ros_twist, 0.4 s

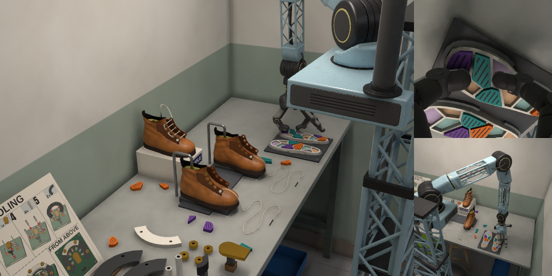R 423 -400 38, -3 -5 -100, -84 -54 5, 25, tips 0 -27 158, 30 113 166, 0 22 161, -30 118 163. Camera -323 1329 945, 51 -74 -45, -83 -55 -3

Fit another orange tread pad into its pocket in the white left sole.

twist: {linear: {x: -0.036, y: 0.100, z: 0.035}, angular: {x: 0.00, y: 0.00, z: -0.57}}
gripper: {position: 0.028}
thumb: {thumb_x: 0.000, thumb_y: 0.005, thumb_z: -0.002}
index: {index_x: 0.000, index_y: 0.018, index_z: -0.013}
middle: {middle_x: 0.000, middle_y: -0.002, middle_z: -0.003}
ring: {ring_x: 0.000, ring_y: 0.008, ring_z: -0.008}
